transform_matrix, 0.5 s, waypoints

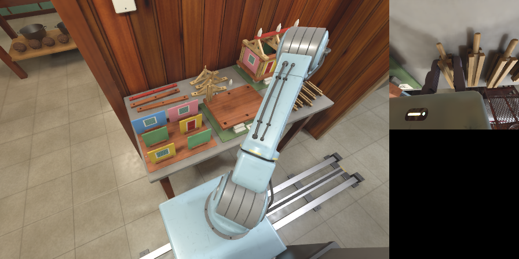R 387 -516 6, 1 0 -100, 9 -100 0, 26. Base. Camera 6 154 611, 53 -24 -81, -42 -91 0
matrix: 0.996 0.089 0.010 0.387 0.089 -0.996 0.001 -0.516 0.010 0.000 -1.000 0.006; gripper: 0.026
base: 0.000 0.000 0.000

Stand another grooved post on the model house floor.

matrix: 0.996 0.090 0.010 0.386 0.090 -0.996 0.001 -0.515 0.010 0.000 -1.000 0.007; gripper: 0.000
